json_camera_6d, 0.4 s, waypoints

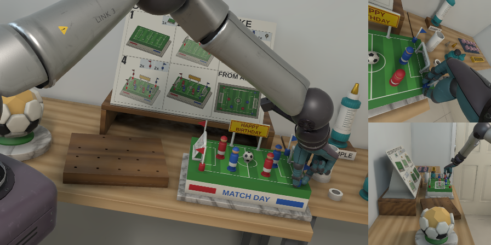R 260 128 931, -18 89 43, 67 -21 72, 7, tips 15 34 125, 25 56 126, 6 56 125, -10 42 59, -22 41 53. Camera 540, 15 -90 -40
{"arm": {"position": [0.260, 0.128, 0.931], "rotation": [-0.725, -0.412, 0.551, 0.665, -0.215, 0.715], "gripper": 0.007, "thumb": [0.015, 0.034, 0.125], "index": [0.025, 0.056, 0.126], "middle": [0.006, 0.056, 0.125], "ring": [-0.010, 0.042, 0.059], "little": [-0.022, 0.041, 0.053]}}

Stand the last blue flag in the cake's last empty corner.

{"arm": {"position": [0.264, 0.101, 0.919], "rotation": [-0.726, -0.412, 0.551, 0.665, -0.215, 0.715], "gripper": 0.034, "thumb": [0.015, 0.021, 0.124], "index": [0.024, 0.073, 0.125], "middle": [0.006, 0.071, 0.125], "ring": [-0.010, 0.040, 0.062], "little": [-0.021, 0.040, 0.057]}}
